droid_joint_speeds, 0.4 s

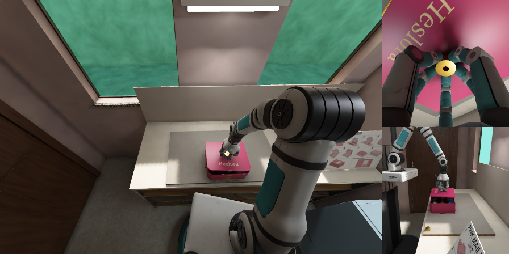R joints -7 22 127 0 31 3, 469 49 178, 0 0 -100, 100 5 0, 27, tips 0 -21 147, 20 -6 147, 13 17 147, -12 18 147, -19 -5 147. Torso joints 738. Base. Camera 19 202 921, 64 13 -76, 20 -98 0

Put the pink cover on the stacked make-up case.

[0.06, 0.00, 0.01, -0.01, -0.01, -0.16, 0.92, 0.000, 0.000, 0.000, 0.000, 0.000, 0.000, 0.000, 0.000, 0.000, 0.000, 0.000, 0.000, 0.000, 0.000, 0.000, 0.000, 0.000, 0.000, 0.000]
